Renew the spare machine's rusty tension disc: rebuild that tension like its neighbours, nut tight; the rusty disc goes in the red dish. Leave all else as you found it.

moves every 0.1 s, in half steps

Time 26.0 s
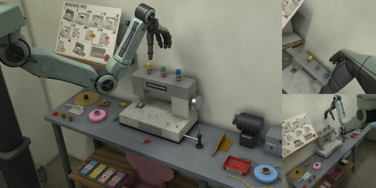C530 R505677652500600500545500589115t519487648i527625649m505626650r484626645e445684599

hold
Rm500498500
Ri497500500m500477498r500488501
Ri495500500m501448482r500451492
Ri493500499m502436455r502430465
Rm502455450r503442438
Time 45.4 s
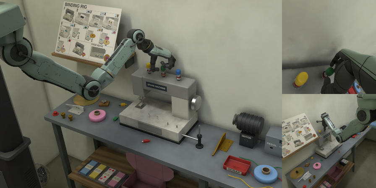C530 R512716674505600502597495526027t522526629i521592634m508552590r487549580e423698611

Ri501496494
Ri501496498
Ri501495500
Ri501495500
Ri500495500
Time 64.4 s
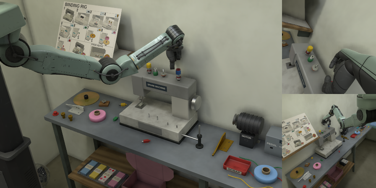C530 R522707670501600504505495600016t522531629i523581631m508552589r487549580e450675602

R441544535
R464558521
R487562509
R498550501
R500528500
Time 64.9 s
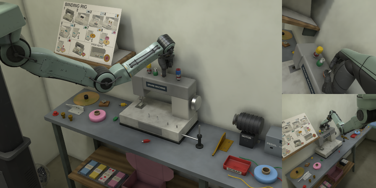C530 R513721675500600504505496600016t522531629i523581631m508552590r487549580e442685603

R500510500
hold
hold
Rt500502500i500498500
Rt500505500i500495500
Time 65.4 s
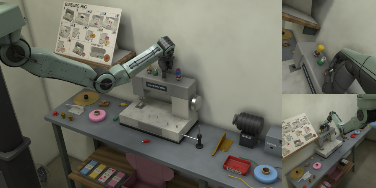C530 R513723675500600504505496600015t522532629i523580631m508552590r487549580e442685603

hold
R499500498i501495500
Rt500498500i501495500
Rt500498499i500499499
Rt500502498i500497498m500500498r500500498
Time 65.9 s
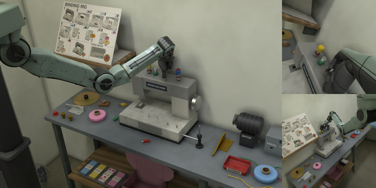C530 R513723675500600504505496600012t522533628i524575630m508552589r487549580e442685603

R500502500m500500496r500500496
Rt501504499i501497499
Ri501495498m500500496r500500497
Rt500503499i501494498m500500496r500500497
Rt500504499m500500496r500500497
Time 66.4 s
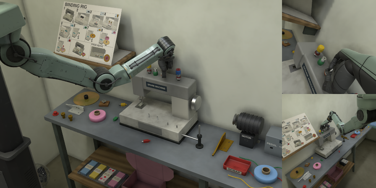C530 R513722675500600504505496600010t523534629i524576630m508552583r487549574e442685603

Rt500504498i501493497m500500496r500500497
R500500500t500505498m500500497r500501497
R500488500t500506497i501492496m500500497r500501497
R500474500
R500454500i501492497m500501497r500501498
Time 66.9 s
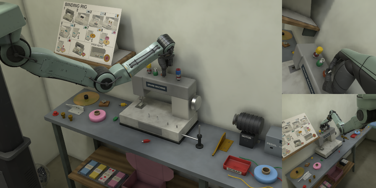C530 R513718675500600504505496600010t522535629i524576630m508552578r487550570e442684603

R500442500
R503450498
R511464495m500501499r500501499
R527474483
R545478470
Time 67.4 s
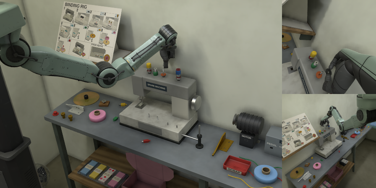C530 R517707673500600504505496600011t522535629i523576631m508554576r487551568e447679604

R561486459
R569498456
R556508462
R539516475
R519516489
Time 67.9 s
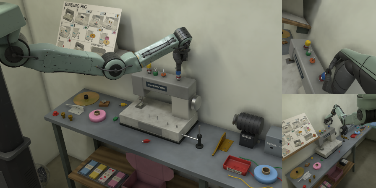C530 R532709663500600504505496600011t522535629i523576631m508554576r487551568e456666599

R505512497t500504498i501494497
R500506500t500501499i500498499
Rt500499500i500501500
hold
Rt500498500i500501500
Rt500497500i499504500m500499504r500499504
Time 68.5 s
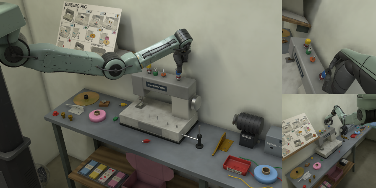C530 R532710663500600504505496600013t522534629i523577631m508554576r487551568e456666599

R498500501t500497500i499505500m500499507r500499506
Rm500500507r500499506
Rm500500507r500499506
Rm500499506r500498505
Rm500499505r500499504
